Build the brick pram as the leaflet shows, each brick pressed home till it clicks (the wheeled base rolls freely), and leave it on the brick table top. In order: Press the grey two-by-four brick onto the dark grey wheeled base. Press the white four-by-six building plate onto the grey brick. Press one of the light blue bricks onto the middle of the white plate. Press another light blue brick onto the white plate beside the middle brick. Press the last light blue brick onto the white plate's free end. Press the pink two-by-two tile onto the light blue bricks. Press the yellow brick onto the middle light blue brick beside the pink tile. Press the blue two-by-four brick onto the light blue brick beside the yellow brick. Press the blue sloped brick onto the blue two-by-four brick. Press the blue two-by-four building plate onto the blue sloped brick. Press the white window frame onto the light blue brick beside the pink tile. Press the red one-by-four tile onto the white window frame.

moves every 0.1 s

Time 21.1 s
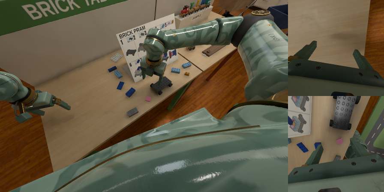C561 R508610331501600500588499453082e581542329 L389614289500600500403500477110e366544224

R469521459500518501491 L479470479
R470521459500518501500 L484478485
R470521460500518500491 L490486491
R469521460500518500500 L496494496
R470521461500518501493
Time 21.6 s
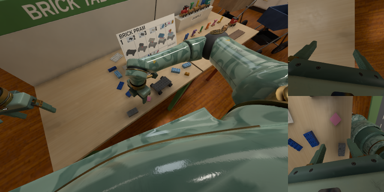C561 R492621309501600500568500427057e562556331 L383605284500600500403500477110e365540215

R472519463500517501500 L500500499
R475517467500515500497
R482512476500510500500
R489507485500506501500
R496503493
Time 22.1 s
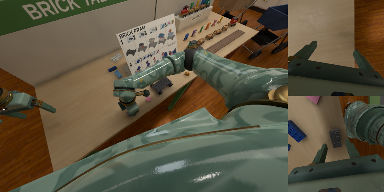C561 R482628296500600500552500415054e547566327 L383605284500600500403500477110e365540215

R499501497
R500500500499500500500
R500500500
R501500500500500500500
hold
